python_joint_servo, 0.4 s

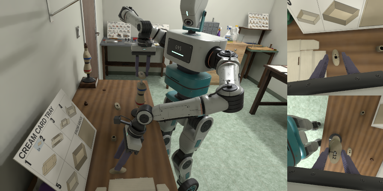R joints 121 29 -99 120 -63 83 17, 326 -77 281, -1 0 -100, 93 -36 -1, 46. L joints 81 45 -100 78 -101 51 19, 622 264 56, 37 -13 -92, -34 -94 0, 50. Torso joints 401. Base. Camera 821 744 667, -47 -74 -48, -86 50 7
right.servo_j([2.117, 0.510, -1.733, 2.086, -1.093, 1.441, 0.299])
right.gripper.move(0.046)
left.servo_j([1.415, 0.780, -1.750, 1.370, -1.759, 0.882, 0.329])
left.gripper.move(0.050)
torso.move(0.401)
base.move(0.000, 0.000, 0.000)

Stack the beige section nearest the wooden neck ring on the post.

right.servo_j([2.107, 0.509, -1.742, 2.093, -1.107, 1.431, 0.304])
right.gripper.move(0.036)
left.servo_j([1.415, 0.779, -1.750, 1.368, -1.758, 0.882, 0.327])
